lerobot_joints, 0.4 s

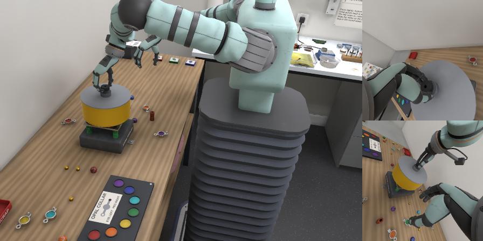R joints 47 46 -43 131 77 -102 74, 393 -86 253, 0 0 -100, 83 56 0, 49, tips 13 8 105, 20 70 106, 5 71 105. L joints 106 33 -109 91 115 -95 167, 497 94 232, -6 -11 -99, -50 -86 13, 26, tips 12 -19 104, 20 -58 105, 5 -58 105. Torso joints 344. Base. Camera 99 1081 822, 10 -82 -57, -98 -17 7
{"right_j1.pos": 46.6, "right_j2.pos": 45.6, "right_j3.pos": -43.1, "right_j4.pos": 130.9, "right_j5.pos": 77.5, "right_j6.pos": -102.1, "right_j7.pos": 74.0, "right_grip.pos": 61, "right_thumb_x.pos": 13.1, "right_thumb_y.pos": 8.5, "right_thumb_z.pos": 104.6, "right_index_x.pos": 19.8, "right_index_y.pos": 70.3, "right_index_z.pos": 105.6, "right_middle_x.pos": 4.8, "right_middle_y.pos": 70.7, "right_middle_z.pos": 105.3, "left_j1.pos": 105.8, "left_j2.pos": 32.5, "left_j3.pos": -109.1, "left_j4.pos": 90.9, "left_j5.pos": 115.0, "left_j6.pos": -94.8, "left_j7.pos": 167.0, "left_grip.pos": 32, "left_thumb_x.pos": 11.9, "left_thumb_y.pos": -19.4, "left_thumb_z.pos": 104.3, "left_index_x.pos": 19.6, "left_index_y.pos": -57.9, "left_index_z.pos": 105.0, "left_middle_x.pos": 5.0, "left_middle_y.pos": -57.5, "left_middle_z.pos": 105.1, "t1.pos": 344.4, "forward.pos": 0.0, "left.pos": 0.0, "turn_left.pos": 0.0}

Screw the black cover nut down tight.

{"right_j1.pos": 46.5, "right_j2.pos": 45.7, "right_j3.pos": -43.0, "right_j4.pos": 131.0, "right_j5.pos": 77.5, "right_j6.pos": -102.0, "right_j7.pos": 74.0, "right_grip.pos": 62, "right_thumb_x.pos": 13.2, "right_thumb_y.pos": 8.2, "right_thumb_z.pos": 104.6, "right_index_x.pos": 19.8, "right_index_y.pos": 70.5, "right_index_z.pos": 105.6, "right_middle_x.pos": 4.8, "right_middle_y.pos": 70.9, "right_middle_z.pos": 105.3, "left_j1.pos": 105.9, "left_j2.pos": 32.4, "left_j3.pos": -109.1, "left_j4.pos": 91.1, "left_j5.pos": 114.8, "left_j6.pos": -95.1, "left_j7.pos": 166.5, "left_grip.pos": 11, "left_thumb_x.pos": 13.2, "left_thumb_y.pos": -31.4, "left_thumb_z.pos": 101.6, "left_index_x.pos": 19.3, "left_index_y.pos": -53.0, "left_index_z.pos": 104.3, "left_middle_x.pos": 5.0, "left_middle_y.pos": -51.7, "left_middle_z.pos": 103.4, "t1.pos": 344.4, "forward.pos": 0.2, "left.pos": -0.1, "turn_left.pos": 0.0}
